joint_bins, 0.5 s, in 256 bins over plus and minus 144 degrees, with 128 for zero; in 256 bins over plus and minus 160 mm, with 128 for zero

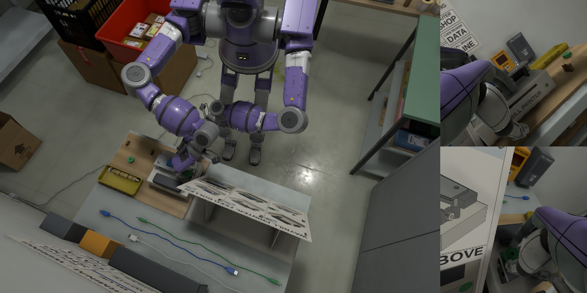R joints 114 23 -104 94 58 -98 128, 551 -110 108, 0 1 -100, 57 -82 -1, 10, tips 11 29 124, 16 64 125, 6 44 68, -10 41 59. L joints 89 12 -109 108 -16 -71 97, 447 -152 52, 46 -27 -85, -73 43 -53, 60, tips 15 -10 124, 24 -85 125, 7 -84 126, -10 -40 66. Torso joints 431. Base. Camera 887 151 1086, -43 -15 -89, -22 97 -6

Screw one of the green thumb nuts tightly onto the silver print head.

125 128 132 128 125 125 126 0 128 128 128 128 128 129 128 128 125 128 129 127 128 128 128 128 128 128 128 157 128 128 128 128 128 128 128 128 128 128 128 128 128 128 128 128
